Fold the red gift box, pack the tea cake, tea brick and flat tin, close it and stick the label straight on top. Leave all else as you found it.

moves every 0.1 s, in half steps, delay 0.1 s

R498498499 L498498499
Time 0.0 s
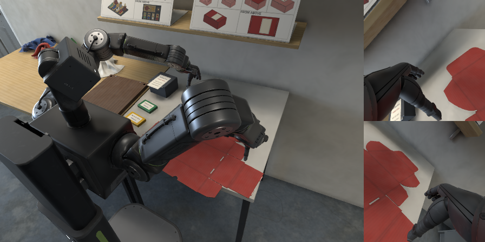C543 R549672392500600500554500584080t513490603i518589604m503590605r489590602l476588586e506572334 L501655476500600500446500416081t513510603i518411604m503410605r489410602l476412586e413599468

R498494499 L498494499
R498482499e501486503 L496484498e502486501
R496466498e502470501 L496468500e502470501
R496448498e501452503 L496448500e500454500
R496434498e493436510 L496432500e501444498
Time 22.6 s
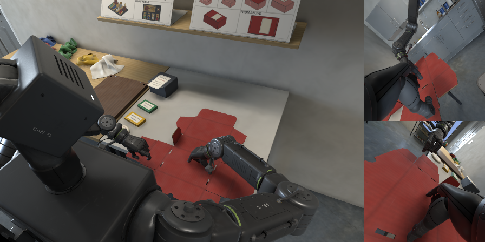C543 R501699395500600501421500561062t512488603i512589604m505537562r492534556l482533550e554638319 L445695399532594485416535541028t513488591i513432591m505464562r492466556l482467550e351636389

Rt503518504 L543524465499500502500
Ri501492502 L536482479504500506500
L532448484506500511500
Ri501492502 L538436480507500514500
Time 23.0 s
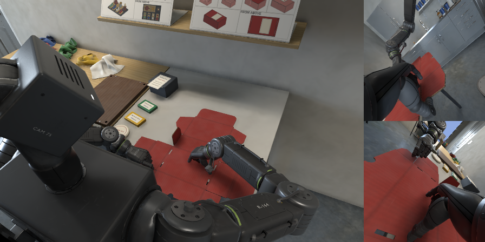C543 R501699395500600501421499561062t512488603i513589604m505537562r492534556l482533550e554638318 L449700394532593485416536540031t513491591i513432591m505464562r492466556l482467550e353639389

Rt504519504 L555436472508500517500
L566446467510500520500t498495498
R500524496498500499500t506520505 L579464462510500522500t497494498
L587486459510500520500t496493498
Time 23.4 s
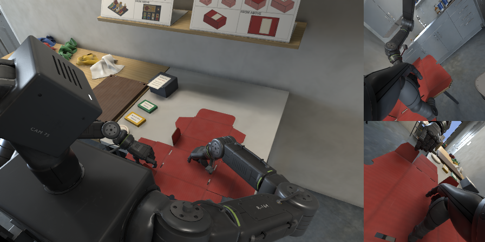C543 R501699395499600502421498561062t510488602i512588604m505537562r492534556l482533550e554638318 L454689390522597490412524542032t518493591i513432591m505464562r492466556l482467550e357634395

R501524498t508521505i502494502 L588508457508500517500t495495498e586532533
Ri502492502 L575518457506500511500t497498499e580532523
Ri501490503 L565534459504500506500
Ri500489503 L558546465t499500500
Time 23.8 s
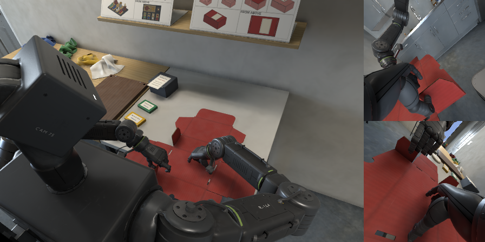C543 R502699395500600501421499561061t512489603i514590603m505537562r492534556l482533550e554638318 L467690384513599493411515543025t511486589i513432591m505464562r492466556l482467550e370640400

Rt507519504i500487503 L547556475t500501500
Ri500486503 L534558483t501502500
Rt507519504 L521544492t501502501
Rt507519504 L511526496t502502501
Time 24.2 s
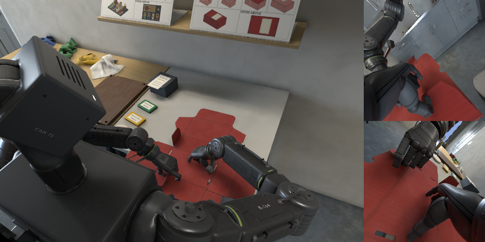C543 R501699395500600501420499561062t512489603i514589604m505537562r492534556l482533550e554638318 L475698380512599494411514543026t511487590i513432591m505464562r492466556l482467550e377645399

Ri500486503 Lt501502501
hold
Ri500487503 Lt500502500
hold
